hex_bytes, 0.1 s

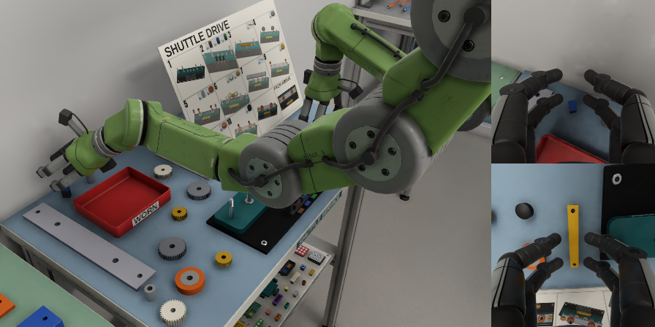R 188 597 959, 0 100 1, -62 1 -79, 27, tips 18 -22 146, 18 22 146, -18 21 146, -18 -22 146. L -371 581 756, -79 58 21, 25 -1 97, 26, tips 18 21 147, 18 -21 146, -18 -21 147, -18 21 147. Base. Camera 1530, 1 59 80, 100 -2 0

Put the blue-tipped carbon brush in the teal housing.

800800800800800800C83800800800800800800800800800800800800800800800800800800CBD800800800800800800800800800800800800800800800
